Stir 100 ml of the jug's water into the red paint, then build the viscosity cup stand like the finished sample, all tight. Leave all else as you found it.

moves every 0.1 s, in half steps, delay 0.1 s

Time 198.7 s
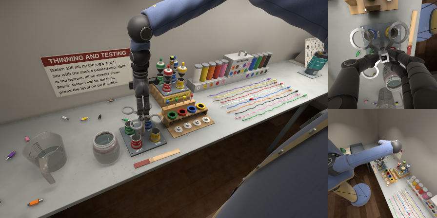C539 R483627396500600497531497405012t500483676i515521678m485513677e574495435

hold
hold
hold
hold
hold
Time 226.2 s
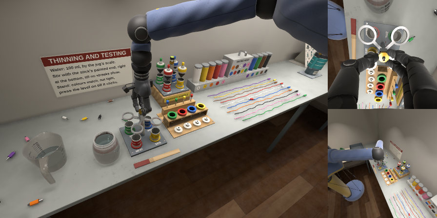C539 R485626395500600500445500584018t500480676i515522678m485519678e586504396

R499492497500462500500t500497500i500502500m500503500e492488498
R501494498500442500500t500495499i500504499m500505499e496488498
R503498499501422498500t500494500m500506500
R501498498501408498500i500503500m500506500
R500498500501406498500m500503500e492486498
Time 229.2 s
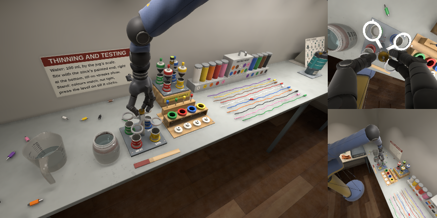C539 R484625394500600500552500585032t500472676i515526678m485527678e567467385

R504498497501420498500e522540519
R501498498501442498500e529548522
R501498498500472500500
R500498496500492500500
R498496495
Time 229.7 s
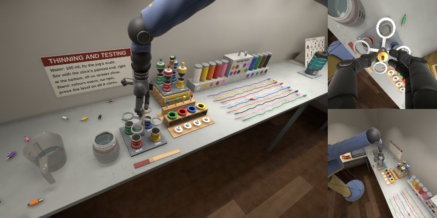C539 R484626395499600500512500599032t500472676i515526678m485527678e572473388

hold
Rt500501500i500498500m500499500
R501496498500502500500t500504500i500495500m500495500e502516505
R500498496500504500500i500495500e509522509
R500498496500508500500t500504500i500495500m500496500e510528510
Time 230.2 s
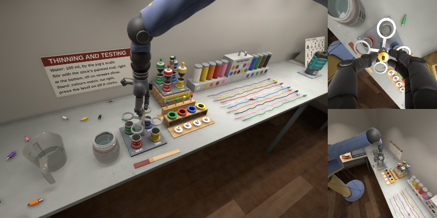C539 R484626394500600500513500599026t500475676i515523678m485524678e573475389

R500496496500512500500t500504500i500495500m500495500e510528510
R498496495500524500500t500504500i500500499e516540513
R497496496500538500500t500504500i500501499m500495500
R499498497500560500500t500501500i500497499m500499500
R497498496500582500500t500513495i500486496m500489496
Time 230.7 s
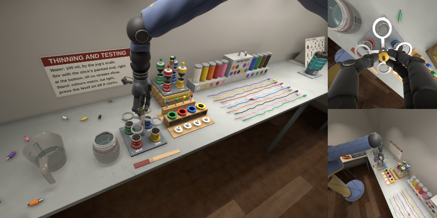C539 R484625394500600500542500591020t500479677i515522678m485520679e576482391

R499498497501596503500t500523489i500479493m500482492
R498498499501600503500t500528485i500475490m500477490e511530508
R498496499499602502500t500530484i500474489m500476490
R498496499500602500500t500531483i500473488m500476489
R499496497500602500500
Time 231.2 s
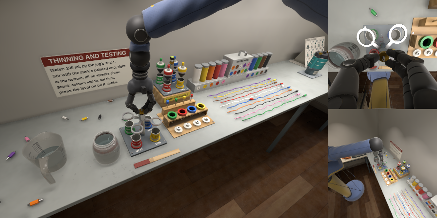C539 R483626395500600500597500523015t500481676i515519678m485518677e579489393

R499496497499600502500e506526506
R501496498499600502500
R501496498499600502500
R501496498501600503500e509526505
R502496496501602503500
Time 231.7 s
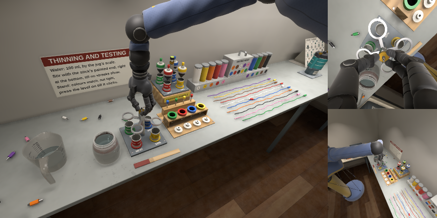C539 R483626396500600500577500436015t500481676i515519677m485518677e582495395

R502496496499602502500
R502496496499600502500e507524504
R502496496500600500500
R503496495500600500500
R503496495499602502500e510522503
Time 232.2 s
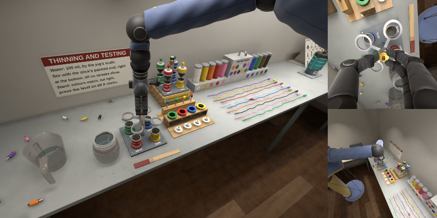C539 R484626396500600500495500400015t500481676i515519677m485517677e584501396

R503494495499602502500
R504494493499600502500
R502496492500598500500
R502496492500596500500e504516502
R500494491502596501500e504516502
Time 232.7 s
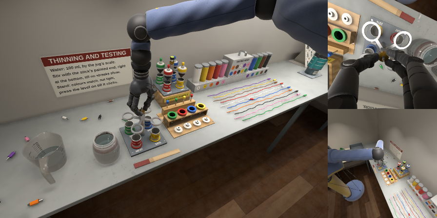C539 R485626396500600500418500443015t500481676i515519677m485518677e586506396

R500494491501596503500e506516501
R500494491499596502500i500475489
R500494491499596502500
R499494493500596500500
R498494492500596500500e499516502
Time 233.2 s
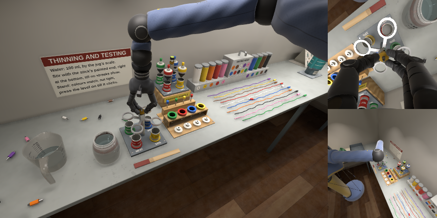C539 R485626395500600500404500528015t500481675i515519677m485518677e588511397

R498494492499596502500
R498494492499588502500e500492500
R498494492500576500500e488460498
R498494495500548500500e486458497
R498494495500520500500
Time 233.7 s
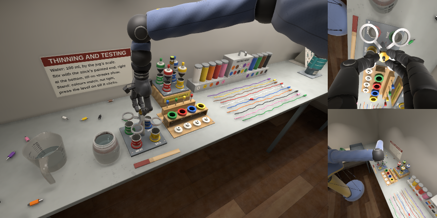C539 R485626395500600500446500584015t500482675i515519677m485518677e586506396

hold
hold
hold
R498494495500498500500t500516493i500486495m500487495
R498494495500494500500t500501500i500499500m500499500
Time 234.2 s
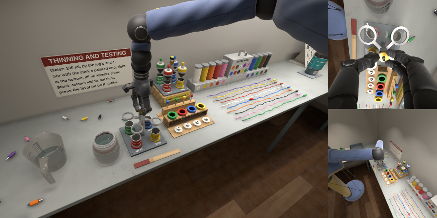C539 R485626395500600500447500585015t500481675i515520677m485518677e586506396

R500494496500488500500t500499500i500501500m500501500
R500494496500480500500t500497500i500502500m500502500
R499496497500462500500t500497499i500503499m500503499e498492499
R499496497501442498500t500495500i500503500m500505500
R499496497503422499500t500495501i500504500m500506500
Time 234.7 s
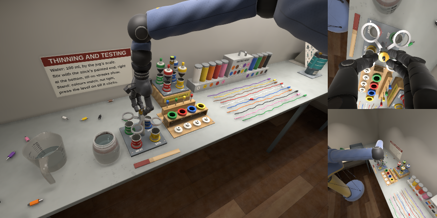C539 R485626395500600500426500567024t500477675i515524678m485523677e586504396

R500496500501408498500t500496501i500502500m500505500e498484499
R502498501501402498500
R500496500501400498500t500498500m500500501e492484498
R501498498501402498500
R500496500500402500500i500501500m500499500e495482497
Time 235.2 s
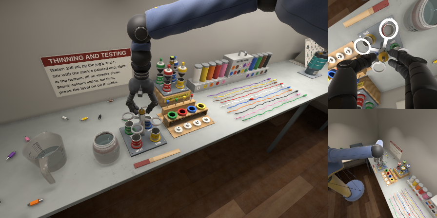C539 R485626395500600500401500485032t500472676i515526678m485527678e585499396

R498498499500402500500
R498494499501400498500e488478496
R496496498501400498500
R496496498501402498500
R499496497501402498500e488480496
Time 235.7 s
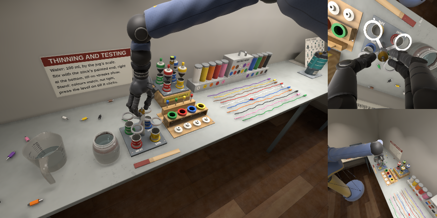C539 R484626396500600500451500413032t500472676i515527678m485526678e582494394

R499496497501402498500
R497496496501400498500e487478495
R497498496500400500500
R497496496500402500500e485480494
R497496496501402498500
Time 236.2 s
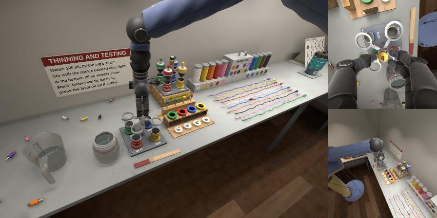C539 R484626396500600500539500408032t500472676i515527678m485526678e579487393

R498496495503402499500e483476493
R498496495500402500500
R500494496501400498500
R500498496501398498500e484476491
R500498496501396498500
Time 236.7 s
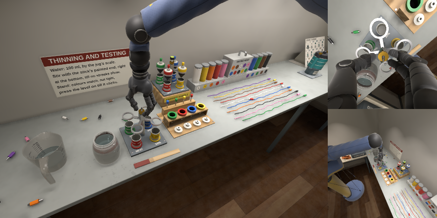C539 R483626395500600500597500475032t500472676i515527678m485526678e575480391

R498496495500396500500e482474491
R501496494500398500500
R503496495501398498500
R503496495501396498500e477474488
R502494496501398498500
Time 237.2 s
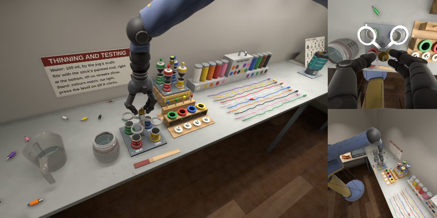C539 R484626395500600500576500565032t500472676i515527678m485526678e570471387

R502496496501400498500
R502498496500412500500e500502500
R502498496500426500500e525534516
R504498497500452500500e526542519
R504496497500478500500
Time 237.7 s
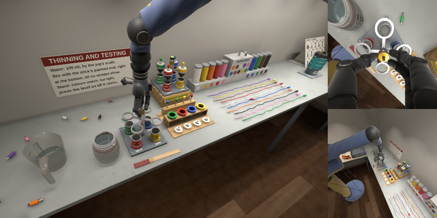C539 R484626394499600500514500599032t500472676i515527678m485526678e572472388

hold
hold
hold
R499498497
hold
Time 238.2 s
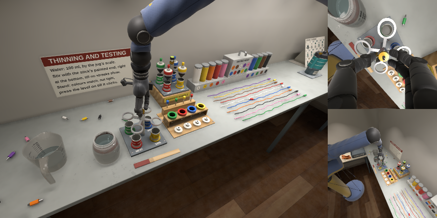C539 R484625394499600500512500599032t500472676i515527678m485526678e572473388

hold
R501498498
hold
hold
hold
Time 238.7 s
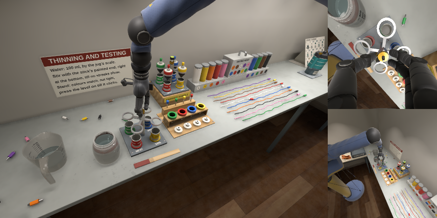C539 R484626394499600500512500599032t500472676i515527678m485526678e572473388

R499496497500502500500t500502500i500497500m500497500e503518506
R499496497500506500500t500504500i500496500m500496500e509526509
R500498496500510500500i500496500m500496500e512530511
R500498496500514500500t500504500i500496500m500496500e512532511
R499498497500526500500t500504500i500496500m500496500e513542514
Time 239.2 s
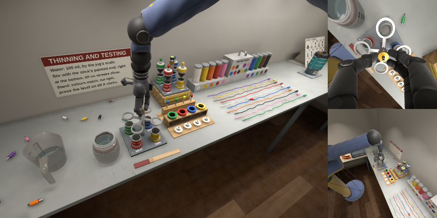C539 R484626394499600500519500598024t500476676i515523678m485522678e575478390

R499498497500542500500t500504500i500500501m500496500
R497496496500568500500t500504500i500501500m500496500
R497496496500590500500t500501500i500499500m500499500
R498498499502598501500t500513495i500487496m500489496
R498498499501600503500t500525488i500477491m500479491e510530507
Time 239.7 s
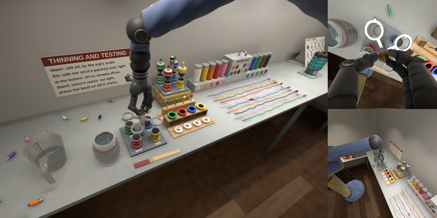C539 R484626395500600500574500567019t500479676i515521678m485519678e578486393

R498498499499602502500t500533482i500473488m500474488
R498496499499602502500m500476489
R498496499500600500500t500532483i500474489m500475489e508526507
R501496498500600500500
R501496498500600500500
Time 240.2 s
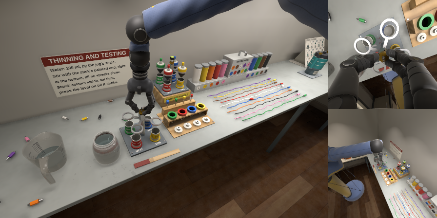C539 R483626395500600500598500480015t500481675i515519677m485517677e581492394

R501496498501600503500e509526505
R501496498501600503500
R501496498499602502500
R501496498499602502500e507522504
R502496496500600500500
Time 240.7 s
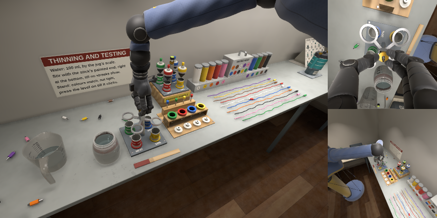C539 R484626396500600500543500410015t500481675i515519677m485517677e583498395

R502496496500600500500
R502496496499600502500
R503496495501602503500e510522503
R503496495502602501500
R503496495500600500500
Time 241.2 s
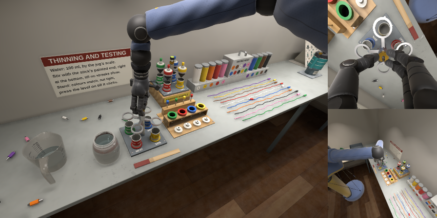C539 R484626396500600501454500411015t500481675i515519677m485517677e585504396

R503496495499598502500e508522502
R501496494499596502500
R501496494499596502500
R501496494500596500500e504518502
R501496494500596500500
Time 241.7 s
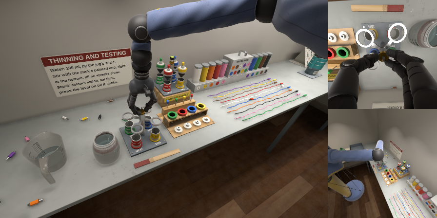C539 R485626396500600500402500481015t500481675i515519677m485517677e587509397

R499496493500596500500
R499496493499596502500e506518501
R499496493499596502500
R499496493500596500500e497510501
R499496493500586500500e489480499
